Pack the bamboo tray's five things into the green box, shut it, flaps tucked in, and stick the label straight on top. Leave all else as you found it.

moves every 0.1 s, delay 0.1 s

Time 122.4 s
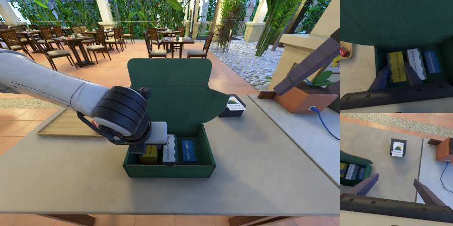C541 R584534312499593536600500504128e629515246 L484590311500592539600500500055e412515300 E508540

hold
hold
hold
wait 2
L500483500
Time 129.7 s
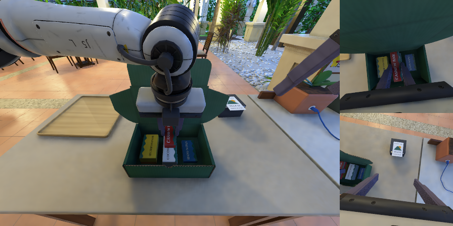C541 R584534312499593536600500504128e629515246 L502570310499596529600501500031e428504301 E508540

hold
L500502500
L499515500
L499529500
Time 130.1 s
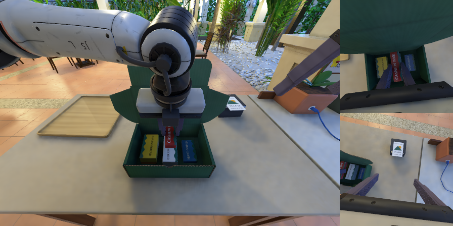C541 R584534312499593536600500504128e629515246 L502571311500596529600500500031e428504301 E508540

L500532500
L500528500
L500521500
L500516500500500500510
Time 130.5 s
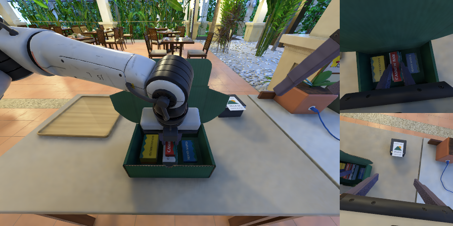C541 R584534312499593536600500504128e629515246 L502584311500596529600500500031e429510304 E508540

L500508500500500500508
L500503499
hold
hold
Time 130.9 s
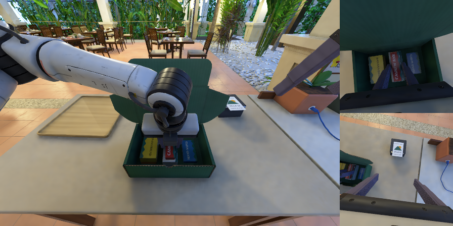C541 R584534312499593536600500504128e629515246 L502588311500596529600500500041e429512305 E508540

hold
hold
hold
R494491496500494500500 L500484500
R488482491500488500500e496487498 L500467500
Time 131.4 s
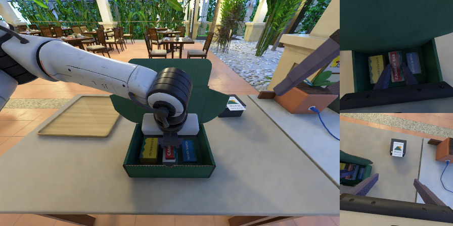C541 R583534312498593536600500505128e629515246 L502587310500596529600500500039e429512305 E508540

R485477489500487500500e495482495 L499456499500501500500
R486479490500488500500e495484495 L497452497500504500500
R491488495500492500500e497491498 L493454491501509500500
L489458485501513500500
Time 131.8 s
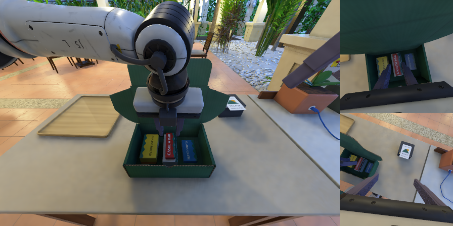C541 R578525308492593535597500524128e627509245 L501567309502596529600500495039e427504301 E508540

L487460481501516500500
L486461480501517500500
R500500499 L486461479502517500500
L486461479502518499500
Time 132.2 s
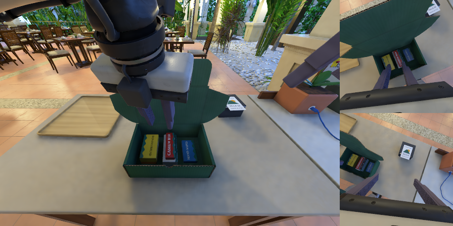C541 R577525308491593535597500525128e627508245 L495549301510595531596499471039e417499295 E508540

L486461479501518499500e480493485
L485461479501518500500
L486461479501518500500
L487464480501517500500
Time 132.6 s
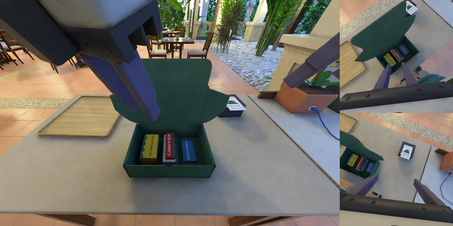C541 R577524308491593535597500525128e627508245 L489532292519594529584500446039e409496289 E508540

L492478488500510500500
L497493496
hold
hold
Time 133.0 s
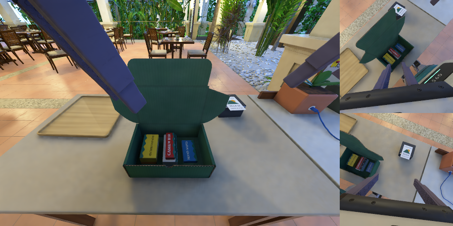C541 R577525308491593535597500525128e627508245 L486524287523593527577500436039e406495286 E508540

B499500501
B491500504
B477500510
L500499498501500500500 B462500516
B451499520
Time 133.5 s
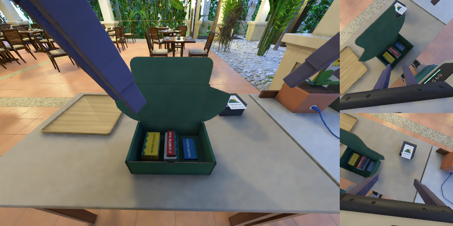C541 R577525308491593534597500525128e627508244 L486524287523594527577499436039e406495286 E508540

R500499499 B446499522
B448499522
B456499519
L500501501 B469499513
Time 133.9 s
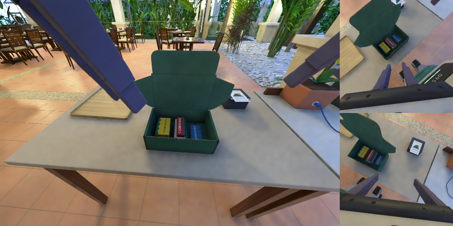C541 R577524308491593535597500525128e627508245 L486524287523593528577500436039e406495286 E508540

B485500506
hold
hold
hold
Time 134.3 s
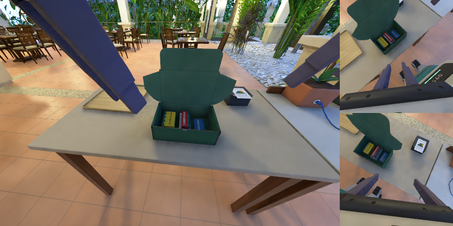C541 R577524308492593535597500525128e627508245 L486524287523593528577500436039e406495286 E508540

hold
hold
hold
R498503513501493499490 L495505522502508500500e487509498
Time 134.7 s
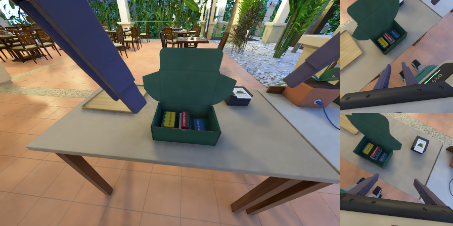C541 R577524308491593535597500525128e627508245 L486524287523593528577500436039e406495286 E508540

R497507525502485499480 L490509545503516501500e479522502
R496509531502482499500 L487512555503518501500e481530507
R497509530503482499469 L489512553504518501500e486530509
R496508528503482498500 L489511552504518500500e490527508
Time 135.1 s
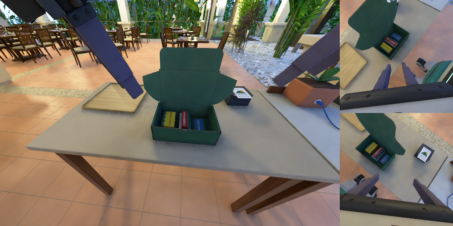C541 R576527318485593534589498545113e626510249 L482528305528593525561504421039e400503287 E508540

R496508527503483498485 L488510552504518500500e492525507
R496508527503483499500 L488511553505518501500e496521507
R497508526504483499489 L489511552505519501500e500517507
R497508525504483498500 L489511552505519501500
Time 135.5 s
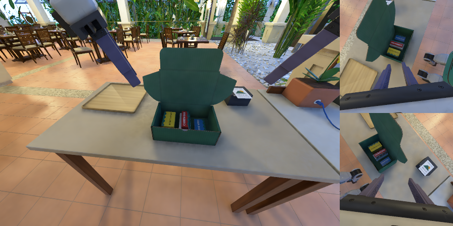C541 R574531330478592533574494567078e623512255 L477533328534592522537509407039e397514291 E508540

R497509524503482498490 L488511553505518500497
R497509524503482499500 L488511553505518500500
R498509523503483499490 L489511552505518501500
R499509522503483498500 L489510552505518501500
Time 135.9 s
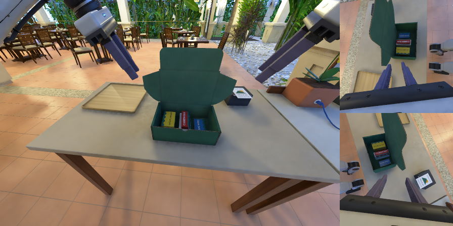C541 R573535341471591530553489584057e619514262 L471538351539591517509514401036e400519295 E508540

R499509522503483498489 L489509549504517501500
R499509521503482498500 L493506530503510501500
R500509520503482498490 L499502510
R500508519503483498500
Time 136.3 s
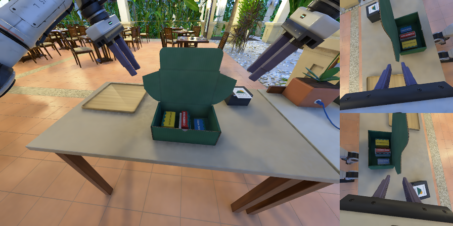C541 R572539350466591525529484595036e613515269 L467542367541591512489518402036e410519301 E508540

R500508519503484499500
R500506512502490499500
hold
hold
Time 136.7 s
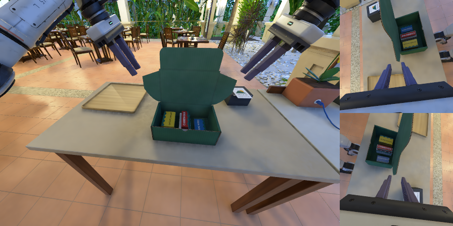C541 R572542356463590521510482598036e605516276 L467542367540590513490519402036e410519301 E508540

hold
hold
hold
R496512501494500501497 L506512500494500500497
R491525502489500501493 L511524500489500501493
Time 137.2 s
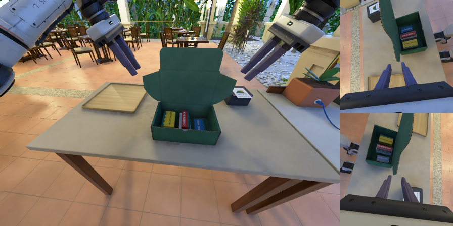C541 R572542356463590521510481598036e606516276 L468542367540590513490519402036e410519301 E508540

R488531503487500501500 L513530501488500502500
R489527502489500501488 L512528499489500501488
R490523501494500501500 L511523498493500500500
R491520501 L508520499
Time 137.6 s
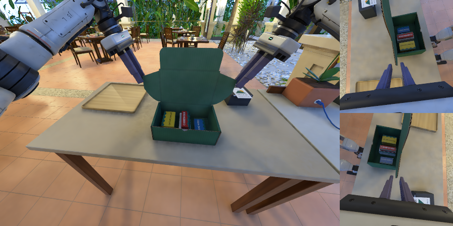C541 R568553357461592506510498599024e595518283 L473553367539592498490502401024e420522305 E508540

R495511500500500500500 L505511499
R499503500 L501504500
hold
R500500500500500500476 L500500500500500500476
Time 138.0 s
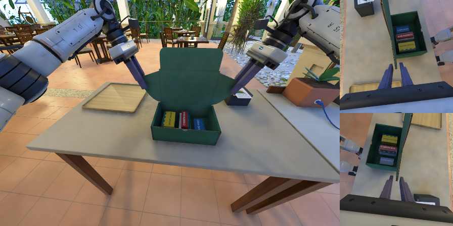C541 R566558357461592504510500599024e596521284 L475558367539592496490500401024e420525306 E508540

R500500500
hold
hold
hold
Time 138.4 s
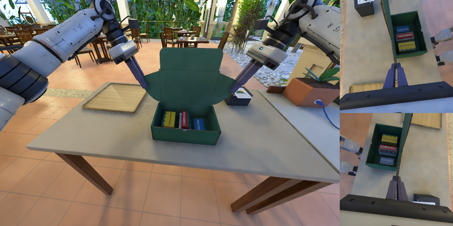C541 R566558357461592504510500599002e596521284 L475558367539592496490500401003e420525306 E508540

hold
R500500500500501500500 L500500500500499500500
R499500496500508500500 L500500496500493500500
R498500492500515500500 L500500492500485500500
R497500489500518500500 L500500489500482500500
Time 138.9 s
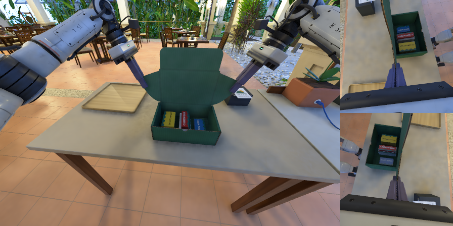C541 R566558357461592506515500599002e599522282 L475558366539592498494500400002e418525305 E508540

R497500489500518500500 L501500489500482500500
R496500490499518500500 L502500489499482500500
R495500491499519500500 L503500490499481500500
R494500491499519500500 L504500490499481500500
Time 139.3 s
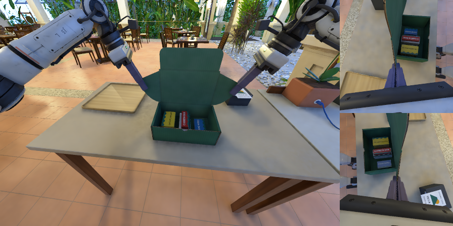C541 R564558352465592517542499591002e611524275 L475558362539592509522501402002e407528301 E508540

R494500491499518500500e511495488 L504500490499482500500
R493500492499518500500 L505500490499482500500
R493500492499518500500 L505499490499482500500
R492500493499518500500 L506500491499482500500
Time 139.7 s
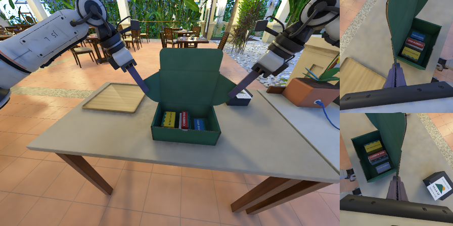C541 R562559348470592526566500575002e616523269 L477559357535592520549500413002e402528299 E508540

R492500493499518500500 L507500492499482500500e501491499
R491500494500518500500 L508500492500482500500
R491500494500518500500 L508500492500482500500
R491500495499519500500 L508499493499482500500
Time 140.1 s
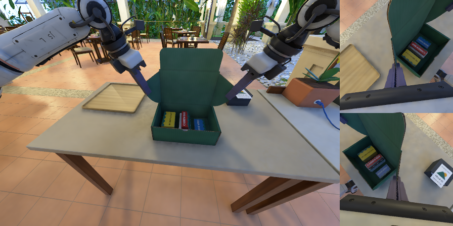C541 R558559345479592533584500554002e617521267 L480559354528592528571500430002e401525298 E508540

R490499496499519500500 L509499494499483500500
R490500497500518500500 L509500494500482500500
R490500497500518500500 L510500495500482500500
R490500497501518500500 L510500495500482500500
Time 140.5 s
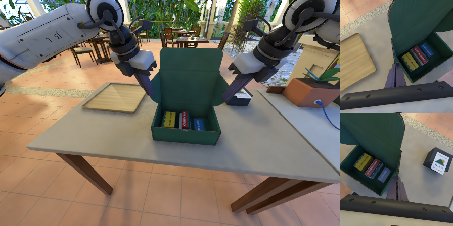C541 R554559343489592538596500529002e615518269 L483559351519592535588500452002e405522299 E508540

R489501498501518500500 L510501495501482500500
R489502498503518500500 L510501495503483499500
R490503497504517500500 L510502495504483499500
R491504496507516500500 L509504494506484498500
